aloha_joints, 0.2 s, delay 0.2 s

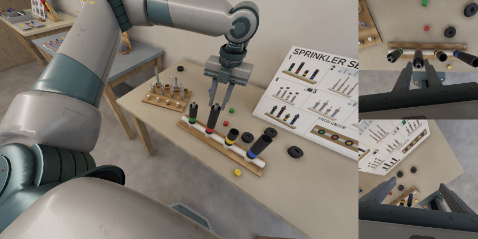R joints 142 40 -128 82 -53 96 -93, 603 -348 418, 0 0 -100, -83 -55 0, 128. L joints 110 29 -97 113 107 -86 84, 515 84 218, 0 0 -100, 0 -100 0, 36. Torso joints 649. Base. Camera 123 36 570, 56 31 -77, 48 -88 0
[1.914, 0.498, -1.685, 1.980, 1.866, -1.501, 1.459, 0.28, 2.483, 0.698, -2.236, 1.433, -0.931, 1.670, -1.621, 1.00, 0.649, 0.000, 0.000, 0.000]

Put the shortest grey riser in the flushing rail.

[1.962, 0.517, -1.678, 1.941, 1.917, -1.533, 1.403, 0.28, 2.483, 0.696, -2.235, 1.430, -0.930, 1.673, -1.622, 1.00, 0.648, 0.000, 0.000, 0.000]
